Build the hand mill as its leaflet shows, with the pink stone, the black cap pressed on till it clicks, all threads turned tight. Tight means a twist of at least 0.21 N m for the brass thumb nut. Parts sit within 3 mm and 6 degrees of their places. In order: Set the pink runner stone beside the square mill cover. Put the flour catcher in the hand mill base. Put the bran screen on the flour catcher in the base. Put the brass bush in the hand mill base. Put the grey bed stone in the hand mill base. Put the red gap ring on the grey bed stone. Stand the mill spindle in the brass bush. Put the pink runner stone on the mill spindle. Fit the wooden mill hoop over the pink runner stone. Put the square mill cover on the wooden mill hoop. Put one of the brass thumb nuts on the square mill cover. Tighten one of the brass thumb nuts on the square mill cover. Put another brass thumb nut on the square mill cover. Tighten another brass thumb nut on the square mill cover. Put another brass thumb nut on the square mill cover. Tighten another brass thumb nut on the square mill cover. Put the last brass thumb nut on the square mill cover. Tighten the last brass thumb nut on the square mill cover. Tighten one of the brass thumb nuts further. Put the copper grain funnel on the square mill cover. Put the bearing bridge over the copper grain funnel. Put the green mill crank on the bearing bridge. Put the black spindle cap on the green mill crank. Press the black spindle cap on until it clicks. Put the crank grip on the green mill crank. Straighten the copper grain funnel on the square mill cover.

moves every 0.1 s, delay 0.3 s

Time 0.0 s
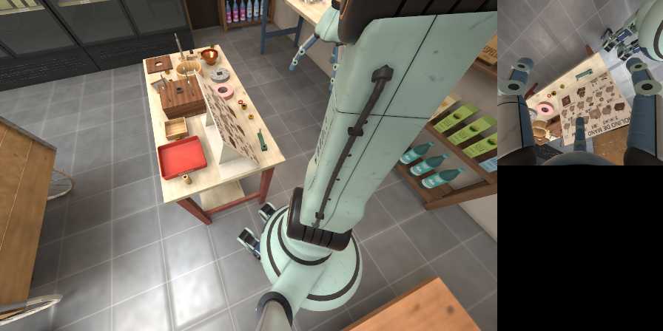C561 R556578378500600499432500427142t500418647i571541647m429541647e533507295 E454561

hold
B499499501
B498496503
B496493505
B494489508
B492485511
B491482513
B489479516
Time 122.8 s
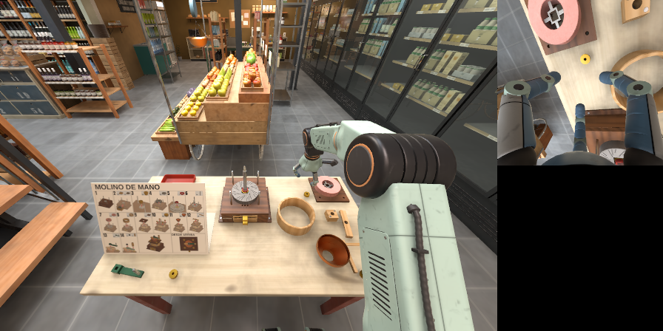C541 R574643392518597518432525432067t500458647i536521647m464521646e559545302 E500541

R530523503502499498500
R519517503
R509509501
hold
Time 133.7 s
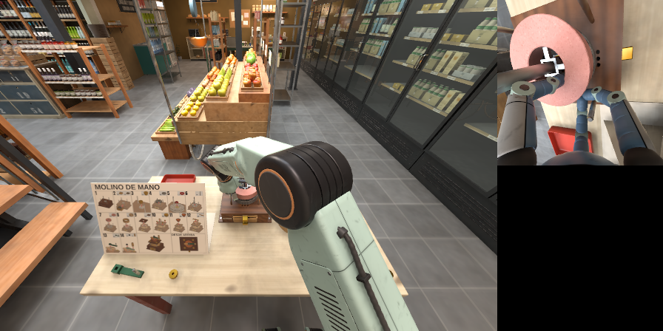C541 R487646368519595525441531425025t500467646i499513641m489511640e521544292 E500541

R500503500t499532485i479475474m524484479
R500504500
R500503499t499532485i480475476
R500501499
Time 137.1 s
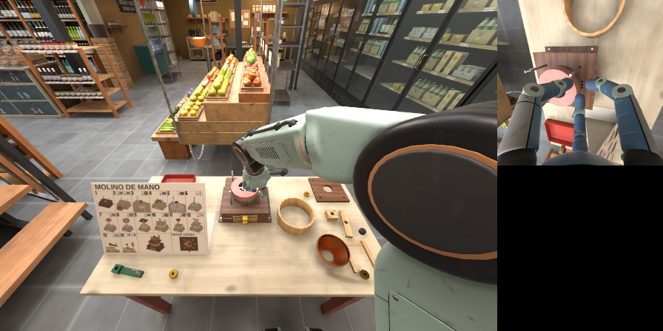C541 R514625354513596524453528416024t500479646i517510646m483509646e541522273 E500541

R538530484499494501500i501500500
R538530484499495501500
R536528485499495500500
R532526486499496500500
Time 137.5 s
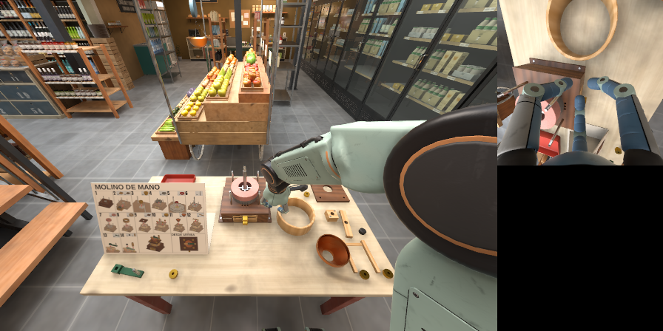C541 R531639347510597523462525411027t500478647i518511646m481510646e547521271 E500541

R525520489500498500500
R518514492500499499500
R510507496500499499500
hold
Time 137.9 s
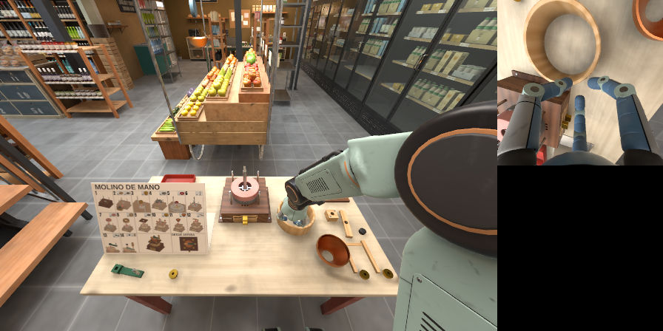C541 R546651341507597522467523408028t500478647i519511646m481510646e551521273 E500541

R500500500
hold
hold
hold
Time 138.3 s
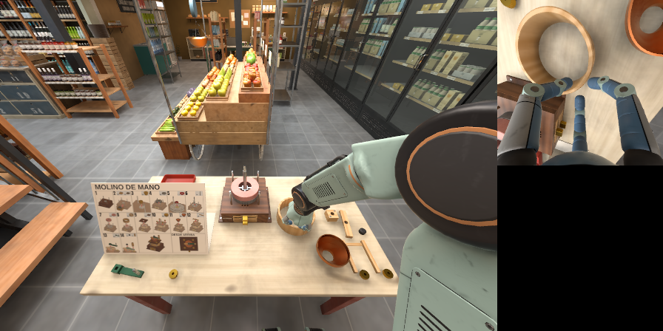C541 R549653340508597523468524408028t500478647i519511646m481510646e552522274 E500541

hold
R500508500
R500516500
R500520500
R500520500
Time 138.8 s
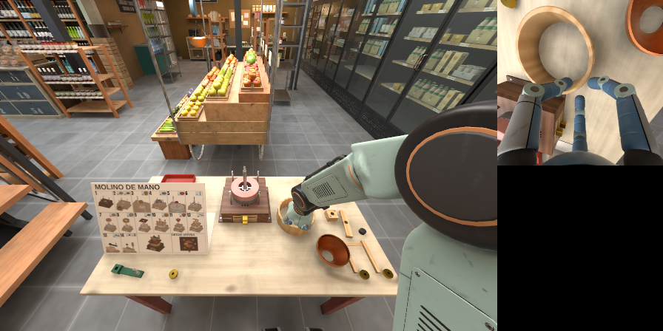C541 R549654340508597523469524408028t500478647i519511646m481510646e552522275 E500541

R500517500
R499512500
R500507499
R500502500
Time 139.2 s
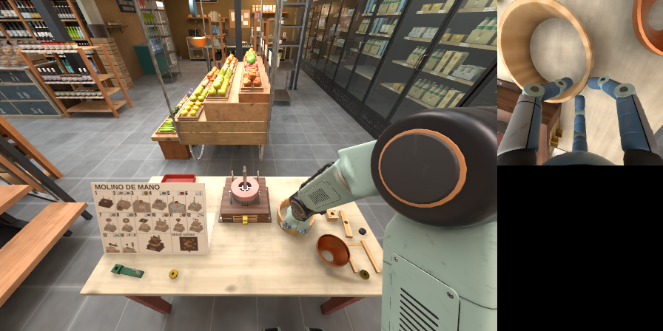C541 R549662340508597522469524408028t500478647i519511646m481510646e551526281 E500541

hold
hold
Rt500509500i494497500m506497500
Rt500518497
Rt500519496i495497500
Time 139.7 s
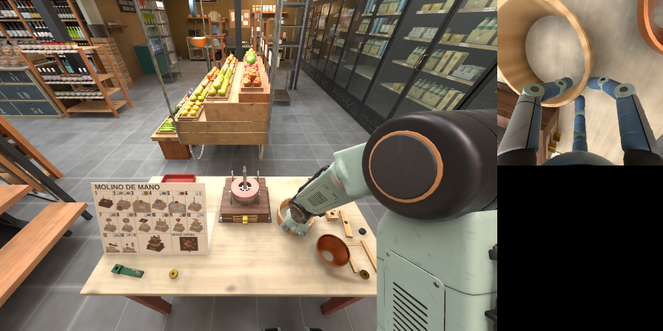C541 R549665339508597522468524408028t500478647i519511646m481510646e551528283 E500541

Rt500513496i497498500m506496500
Rt500517493i496496500m507495499
Rt500523488i495493499m508492498
Rt500523487i494491497m508490496
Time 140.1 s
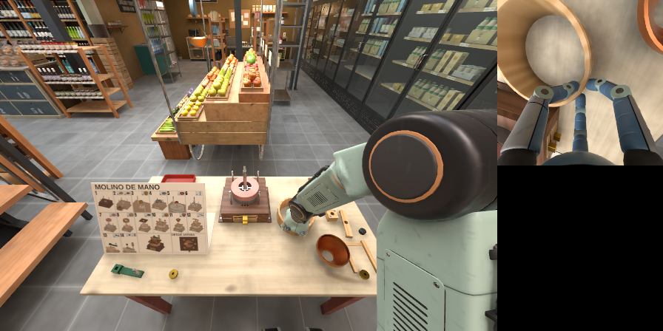C541 R549665340508597523468524408014t500491646i515510647m485510647e551528283 E500541

Ri494487495m507486493
Ri493483493m504482493
hold
hold
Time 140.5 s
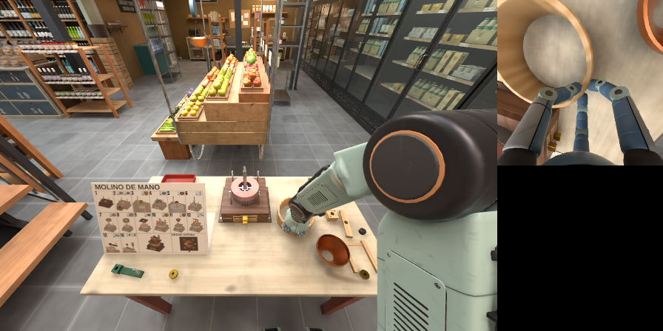C541 R549664340508597522469524408012t500495646i514512648m487513649e551527283 E500541

R500495500
R500489501
R499477501
R497464501
R494453502500499500500
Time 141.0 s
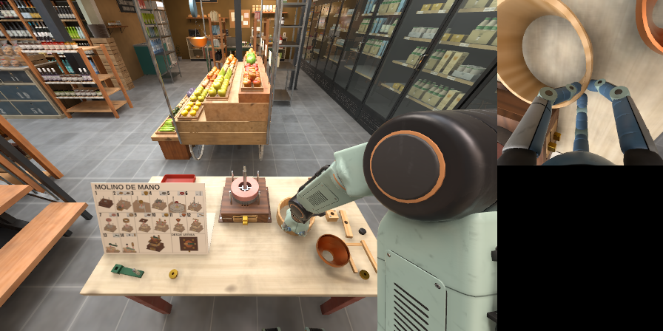C541 R549664339508597522468523408012t500494646i514512648m487512648e551527282 E500541

R492448503
R488446506500498500500
R484446507500498500500
R481448508500497500500
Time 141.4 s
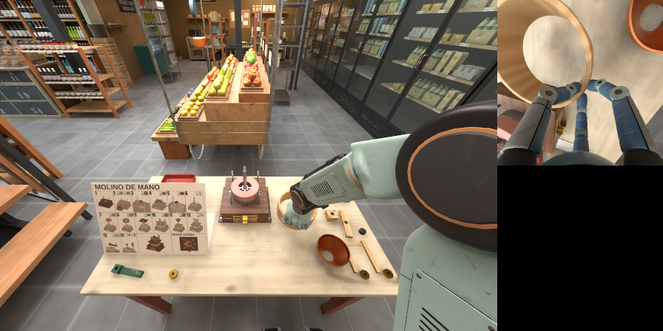C541 R548650340508597522469523408012t500494646i514512648m486512648e552521272 E500541

R480448509499496500500
R477450511499495500500
R473453512499495500500
R471454513500494500500
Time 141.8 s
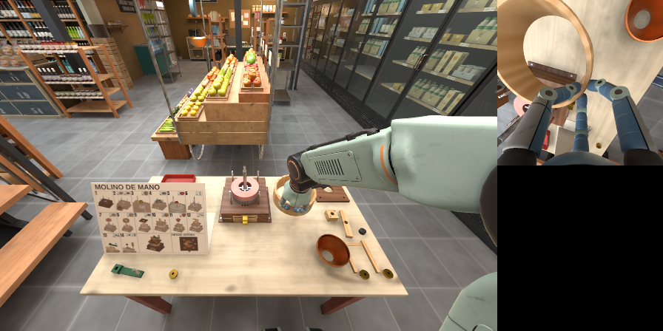C541 R541626343507597522472523407012t500494646i514512648m486512648e553515259 E500541

R470457514500493501500
R464467517499491501500
R457479520499489500500
R451489522499489500500
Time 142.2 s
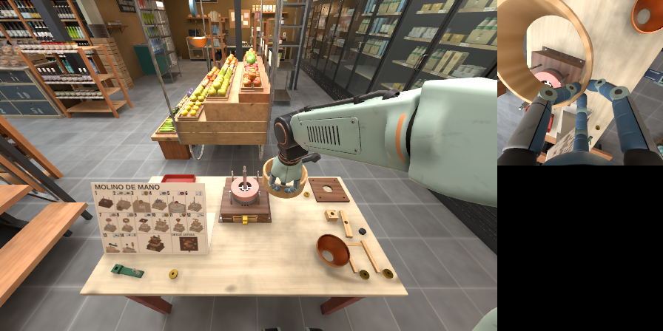C541 R530605347505598521480521404012t500494646i514512648m486512648e552514256 E500541

R451497521499490501500
R460511517500493501500
R471524513501496501500
R484537507501498501500
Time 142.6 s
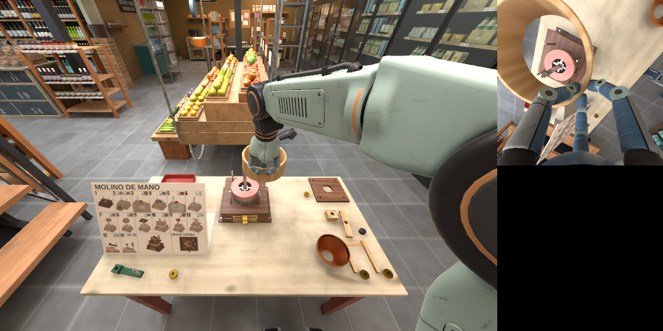C541 R511595355502598519494519402012t500494646i514511648m486512648e546518265 E500541

R495543502
R501537500
R501525500
R500512500
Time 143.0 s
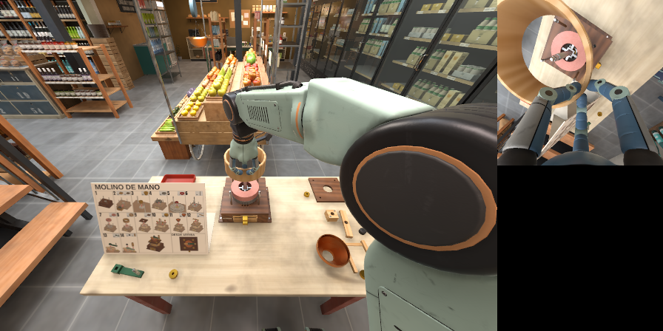C541 R497604361500598518502518402012t500494646i514511648m486512648e539524275 E500541

hold
hold
hold
hold
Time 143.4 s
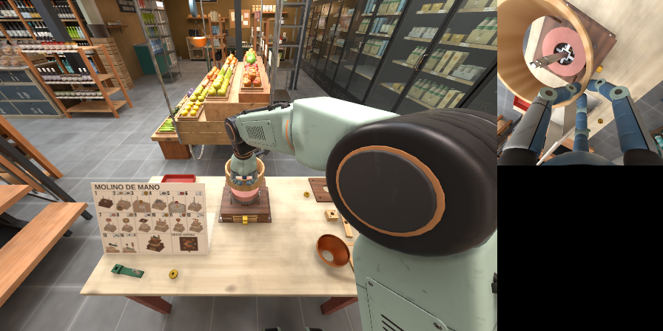C541 R497616361500598518501518402012t500494646i514511648m486512648e538526277 E500541

hold
hold
R500505499501500499500
R500510500501500498500
R499511500500500498500
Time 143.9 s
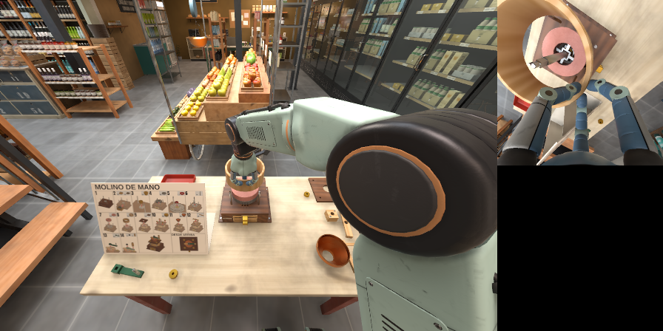C541 R497616361500598518501518402012t500494646i514511648m486511648e538526277 E500541

R499509500
R500505500
hold
hold
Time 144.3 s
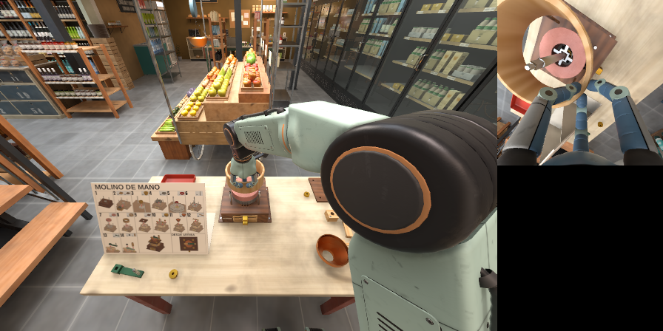C541 R497620361502598518502518402012t500494646i514511648m486511648e537527278 E500541

hold
R500501500
R500503500
R500504500
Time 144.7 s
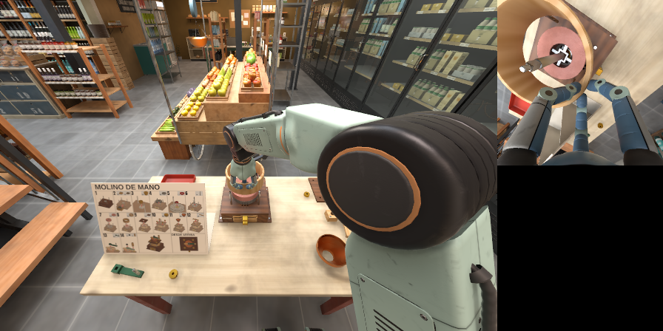C541 R497621361502598518502518402012t500494646i514511648m486512648e537527279 E500541

R500503500
R500502500
hold
hold
